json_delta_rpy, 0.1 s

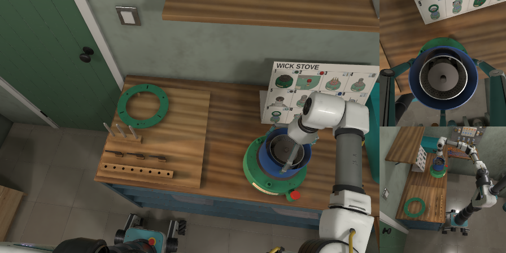R 463 -600 1061, 0 0 -100, -67 -74 0, 156, tips 0 -84 200, 72 43 200, -74 43 200. Base. Camera 109 -331 1893, 44 10 -89, 14 -99 -4

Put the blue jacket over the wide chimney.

{"arm": {"position": {"x": 0.1, "y": 0.0, "z": -2.0}, "grip": 0.81}}
